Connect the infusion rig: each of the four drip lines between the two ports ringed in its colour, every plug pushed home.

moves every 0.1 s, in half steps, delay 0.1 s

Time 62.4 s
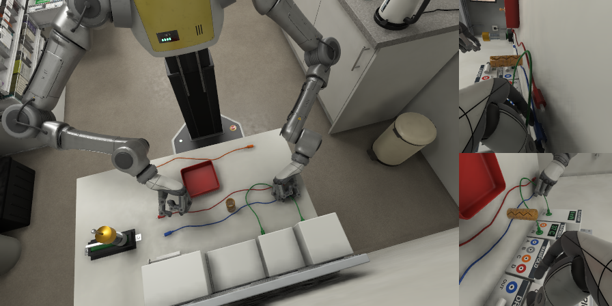C564 R449696292503564423599509511010t517533622i518570623m506546580r489544571e342652354 L544731315518558421596505526011t517469622i518430623m507454580r489457571e579676442

L498462508
L502448501500496500500e493508510
L501444503500488500500e475530518
L497456505500478500500e441562526
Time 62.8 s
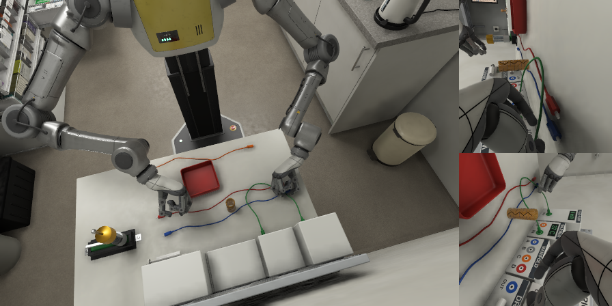C564 R450696291503564423599509511010t517533622i518570623m506546580r489544571e342652354 L544725316519558421596505527011t517469622i518430623m507454580r489457571e579676445

L498468504498468499500
L500478504498460499500
L500482504498458499500
L501482503500458500500
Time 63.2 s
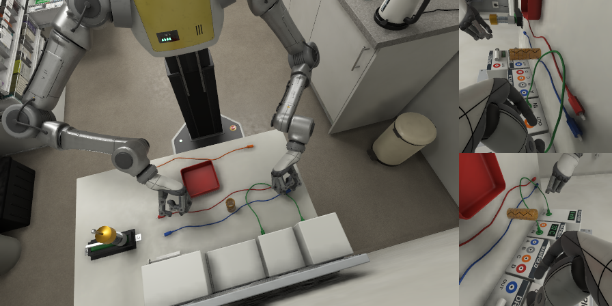C564 R449696292503564423599509511010t517533622i518570623m506546580r489544571e342652354 L545717317534559426589506545011t517469622i518430624m507454580r489457571e564690450

L501482503501458498500
L501482503499460497500
L498484504499466497500
L498490504498478499500
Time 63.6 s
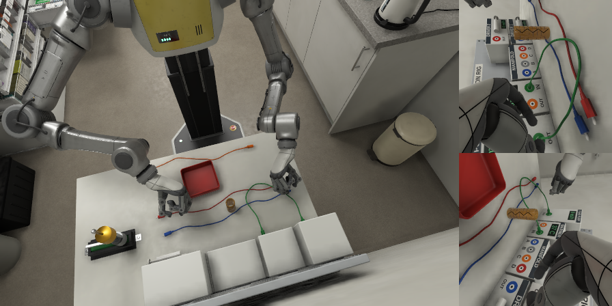C564 R449696291503564423599509511010t517533622i518570623m506546580r489544571e342652354 L546714318553559439573505568011t517469622i518430624m507454580r489457571e541702449

L497494501498490499500
hold
hold
hold
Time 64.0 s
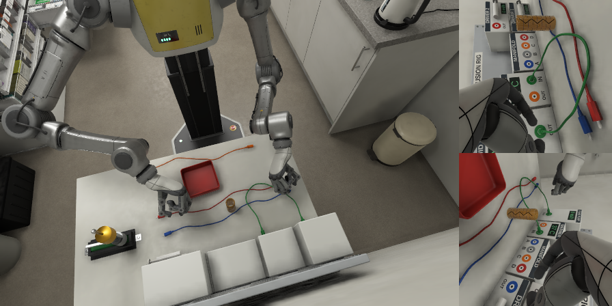C564 R449696291503564423599509511010t517533622i518570623m506546580r489544571e342652354 L546713318559558444566505575011t517469622i518430624m507454580r489457571e532705448

hold
L501498503
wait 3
Le509496496
Le552484500
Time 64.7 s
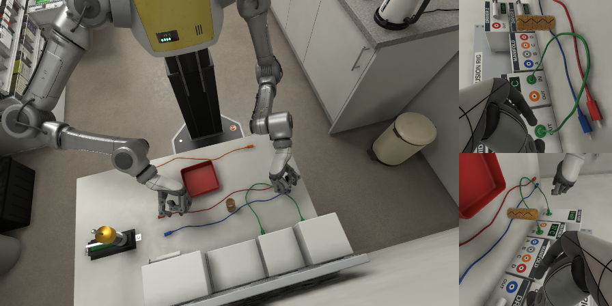C564 R449696291503564423599509511010t517533622i518570623m506546580r489544571e342652354 L546713318559558444566505575011t517469622i518430624m507454580r489457571e533705448

Le597468501
Le617454496
Le618442489
L501498503e611434481
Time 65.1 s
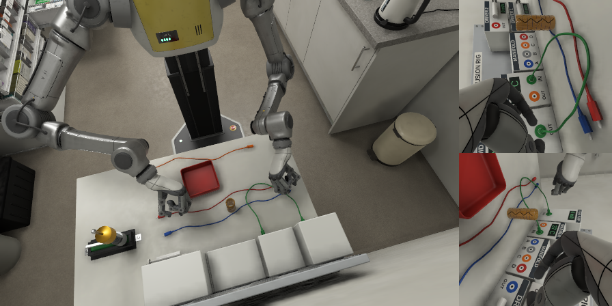C564 R449696291503564423599509511010t517533622i518570623m506546580r489544571e342652354 L546713318559558444566505575011t517469622i518430624m507454580r489457571e548699448

Le605428476
Le598424468
Le590418461
Le580414454
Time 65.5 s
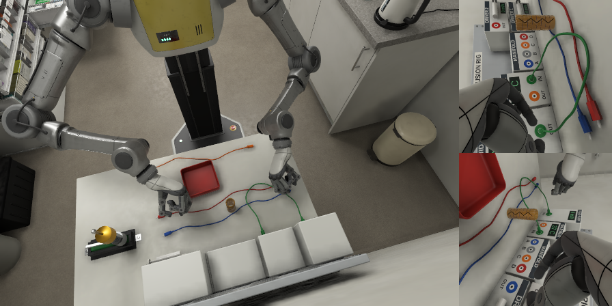C564 R449696292503564423599509511010t517533622i518570623m506546580r489544571e342652354 L546713319560558444566505575011t517469622i518430624m507454580r489457571e573682442

Le571410449
Le561408444
L499498502e551406441
Le540406435
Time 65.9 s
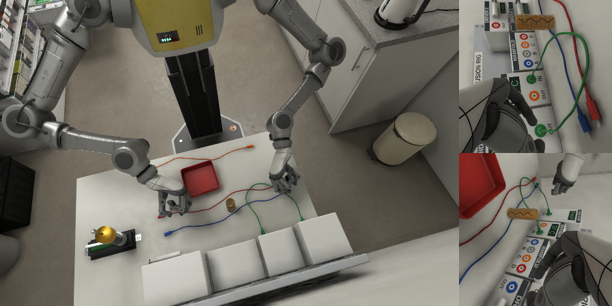C564 R449696291503564423599509511010t517533622i518570623m506546580r489544571e342652354 L546713319560558444566505575011t517469622i518430624m507454580r489457571e584668434

Le531410435
Le522412432
L499498502e513428444
hold
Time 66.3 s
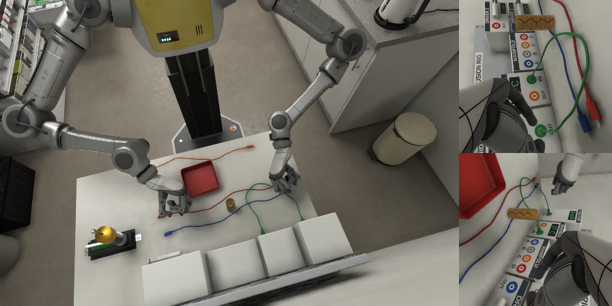C564 R449696291503564423599509511010t517533622i518570623m506546580r489544571e342652354 L546713319559558444566506575011t517469622i518430624m507454580r489457571e591650422

hold
hold
hold
R497502501501506498500 L499500502502496501500t500499500i500501500
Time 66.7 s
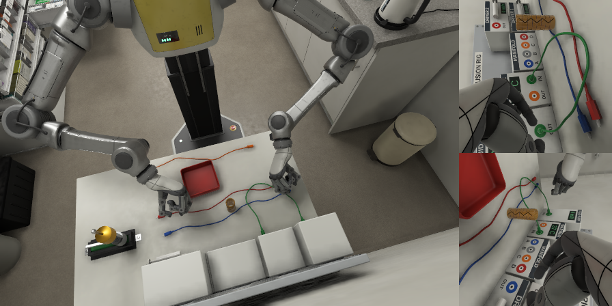C564 R449696292503564423599509511010t517533622i518570623m506546580r489544571e342652354 L546713319559558444566506575011t517469622i518430624m507454580r489457571e591645418

R496506498502512496500 L499502502502490501500
R493514496500520496500 L496502503500482500500t500496499i500505498m500499498r500500498
R489518494501528494500 L496504503500478500500t500500501i500501500m500499500r500499500
R488522494504534493500 L496506503500474500500t500497499i500503499m500500499r500500499
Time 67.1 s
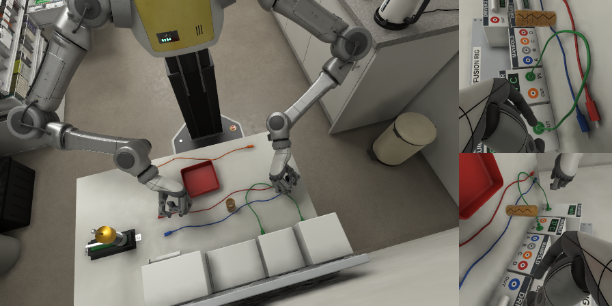C564 R449697291498565424600507504010t517533622i518570623m506546580r489544571e343656356 L547713319562559448561505579009t517467622i518432623m507453580r489457571e590647417

R489522492504536493500 L497506501500470500500t500501500i500499501m499500501r500500501
R490524493504536493500 L496506503500468500500e468530470
R489524492504538493500 L496506503501470498500t500501501m500500501
R489524492503538495500 L496504503499470497500
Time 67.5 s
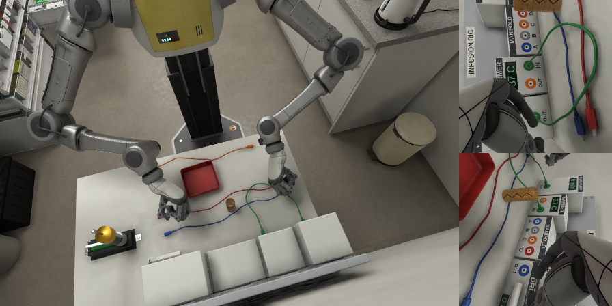C564 R446702289483568428598502479009t517533622i518570623m506546580r489544571e348667360 L547715319571559462544505590008t517467622i518432623m506453580r489457571e585653413

R489524492503538495500 L498506504501470498500
R489524492502538492500 L498506504500470500500
R489522492502538492500e541534512 L497506501500470500500
R489524492503536495500 L497506501498468499500
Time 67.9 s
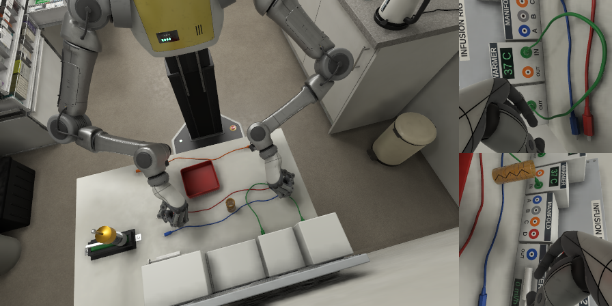C564 R442709287467571438587498451009t517533622i518570623m506546580r489544571e358678365 L547717320578559480521505598008t517467622i518432624m507453580r489457571e577660407

R489524492503536495500 L497504501498468499500
R487524491504536493500 L499506502500470500500e461522471
R487522491504538493500 L499506502501470498500
R487522491504538493500 L497506501501470498500
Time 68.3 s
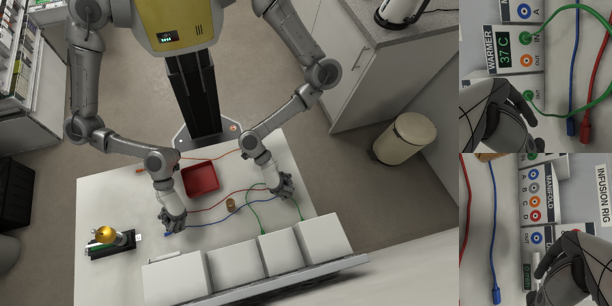C564 R439713285457574449574496432009t517533622i518570623m506546580r489544571e364683367 L547718321580559495502505600008t517467622i518432624m507453580r489457571e571664404

R489522492503536495500 L497506501500470500500
R489522492503534495500 L499504502500472500500
R490520493503532495500 L500504504500474500500
R492514494503526495500 L499502502500480500500
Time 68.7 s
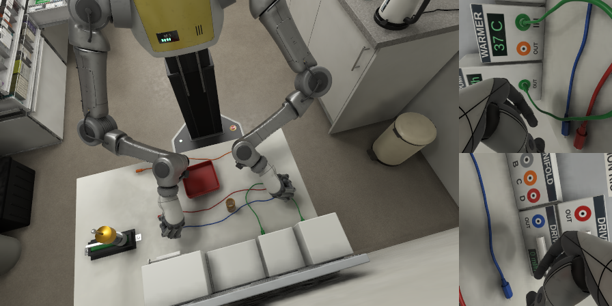C564 R436719284449578463553495416009t517533622i518570623m506546580r489544571e374687368 L547720322580559513481505598008t517467622i518432624m507453580r489457571e563669400

R495508497502516496500 L499502502500488500500
hold
hold
R499498502
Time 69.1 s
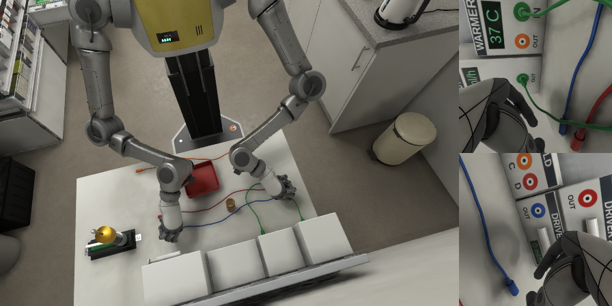C564 R435721283447580471542495409009t517533622i518570623m506546580r489544571e378688369 L547721322578559521471505596008t517467622i518432624m507453580r489457571e559671398

hold
R499500502 L501500503500498500500
R499508502500502500500 L505510503
R499520502 L511520506498498499500
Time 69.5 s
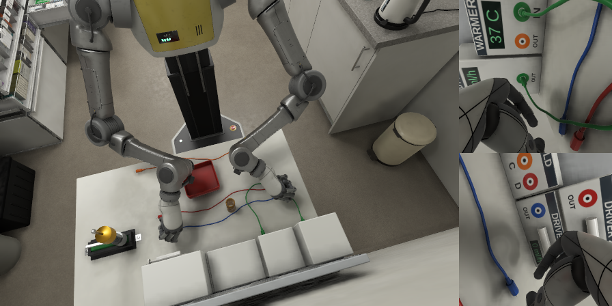C564 R435721283447580471542495409009t517533622i518570623m506546580r489544571e378689369 L547721322578559521470505595008t517467622i518432624m507453580r489457571e559671398

R500530500497502501500 L511530508499498497500
R499534502e506502501 L511536508e493506501
R499532502500502500500 L506534505
R499526502 L502524501
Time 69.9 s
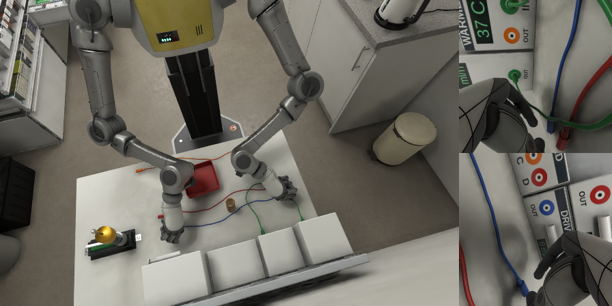C564 R435727283446579471541494409009t517533622i518570623m506546580r489544571e379689370 L549727323578558522469505595008t517467622i518432624m507453580r489457571e558673399

R501516503 L490514497
L485506494
R499500502 L479502493
L479500493
